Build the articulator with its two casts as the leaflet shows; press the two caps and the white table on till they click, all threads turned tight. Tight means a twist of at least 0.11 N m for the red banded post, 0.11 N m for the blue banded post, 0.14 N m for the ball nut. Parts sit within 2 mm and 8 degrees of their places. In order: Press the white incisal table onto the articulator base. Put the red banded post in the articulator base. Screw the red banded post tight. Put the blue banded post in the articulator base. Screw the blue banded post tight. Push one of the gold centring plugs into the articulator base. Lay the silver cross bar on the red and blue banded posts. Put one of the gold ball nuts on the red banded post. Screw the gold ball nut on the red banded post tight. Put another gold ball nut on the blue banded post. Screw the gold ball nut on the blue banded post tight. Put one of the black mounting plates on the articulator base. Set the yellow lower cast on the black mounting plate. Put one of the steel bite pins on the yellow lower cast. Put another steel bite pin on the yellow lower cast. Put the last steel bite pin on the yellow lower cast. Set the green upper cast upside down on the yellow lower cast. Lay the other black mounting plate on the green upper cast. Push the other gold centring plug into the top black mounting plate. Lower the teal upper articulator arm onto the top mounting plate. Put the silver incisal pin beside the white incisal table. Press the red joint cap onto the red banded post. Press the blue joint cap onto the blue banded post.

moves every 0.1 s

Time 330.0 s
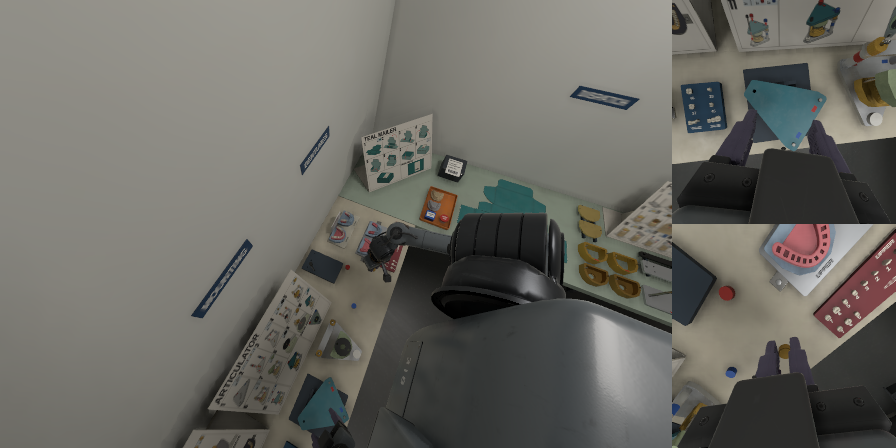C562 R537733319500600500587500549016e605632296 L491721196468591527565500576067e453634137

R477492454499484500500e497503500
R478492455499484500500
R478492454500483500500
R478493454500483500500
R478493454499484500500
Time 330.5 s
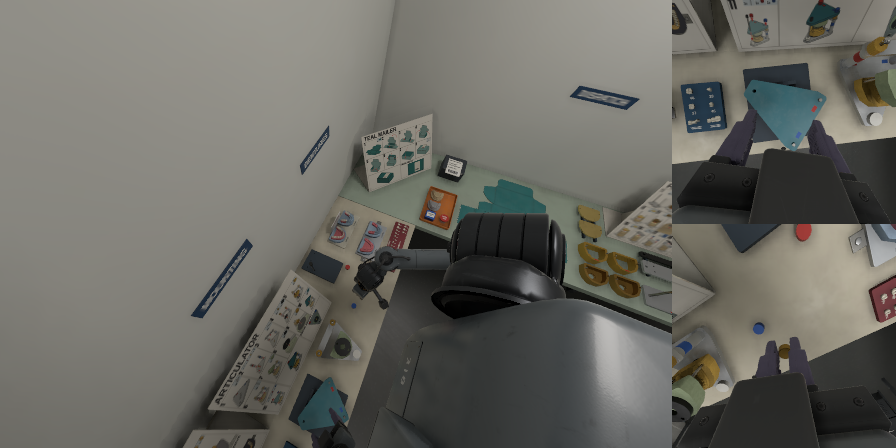C562 R525728294500600500568500574016e602635296 L491721196468591527565500576067e453634137

R479492455499484500500
R479492454500484500500
R478492454500484500500
R478492455499484500500
R478492455499484500500
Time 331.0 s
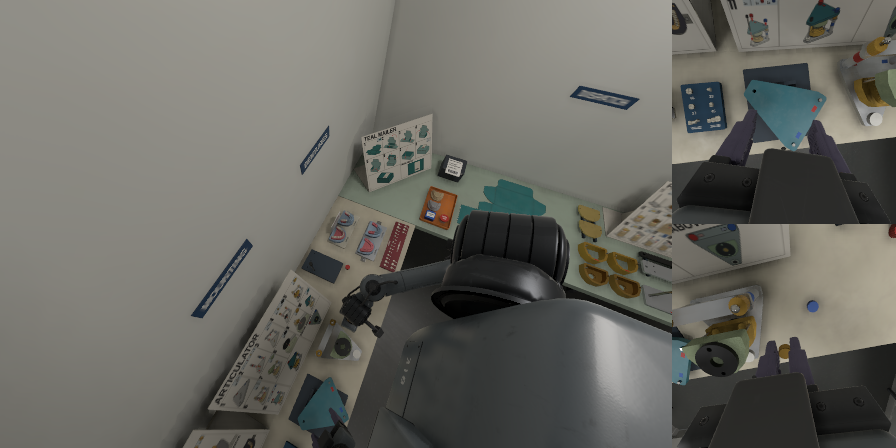C562 R513724268501600500542500591016e591642295 L491721196468591527565500576067e453634137

R479493456500484500500
R480495459500485500500
R485498468499488500500
R491502479499492500500
R496503490
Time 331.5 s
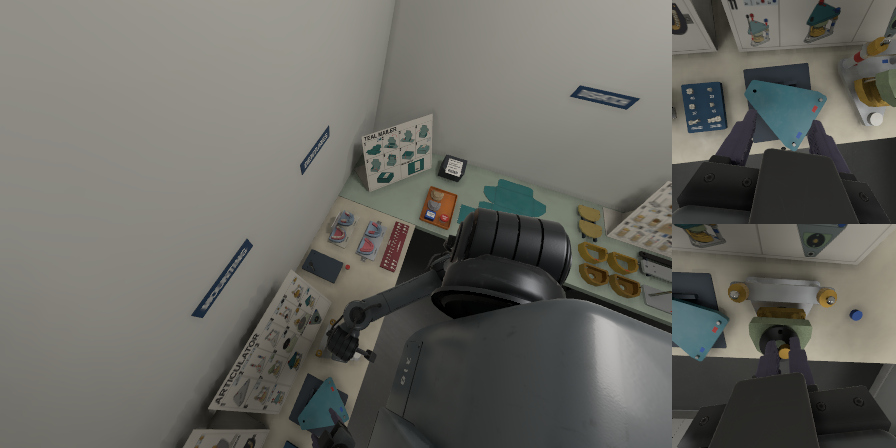C562 R504722249501600499518500598016e578648292 L491721196468591527565500576067e453634137

R498503497
R500502499500500500500
hold
hold
hold
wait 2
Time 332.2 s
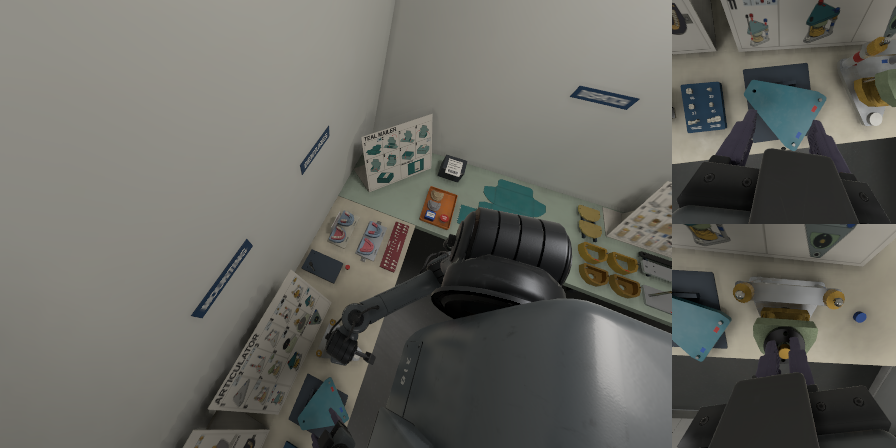C562 R504723248501600500518500598016e576648293 L491721196468591527565500576067e453634137

R500500500500500499500
R500501499500500498500
R500502498500500498500
R501504499
R500504500500500499500
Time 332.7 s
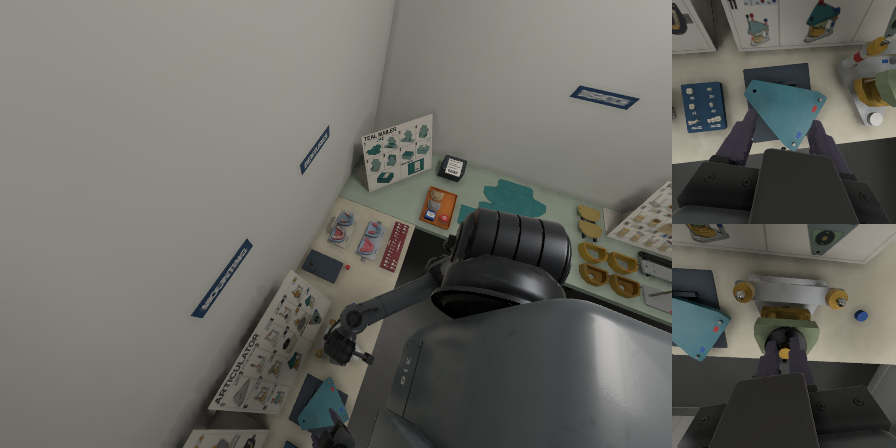C562 R504724247503600500518500598016e576649290 L491721196468591527565500576067e453634137

R500504501
R500505500
R500504500
R500502500
hold
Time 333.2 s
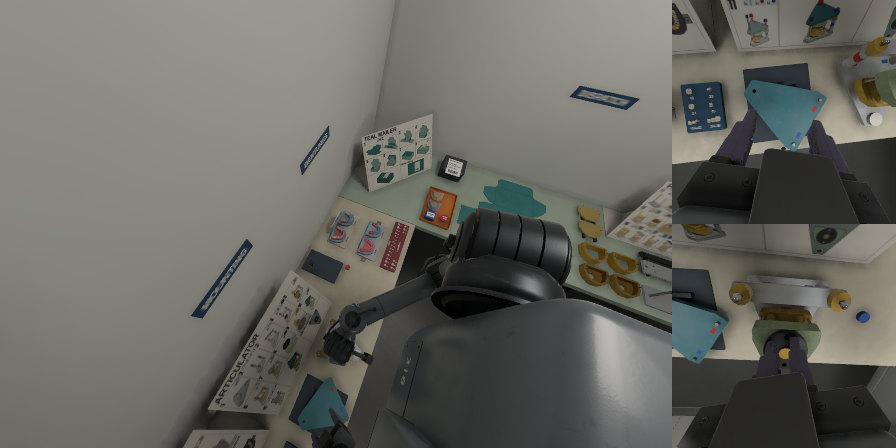C562 R504726248504600500518500598016e575649290 L491721196468591527565500576067e453634137

hold
hold
R499500500500500500511 L500499500500501500500
L500499500500505500460e501496492
L499500500498513501460e500491482
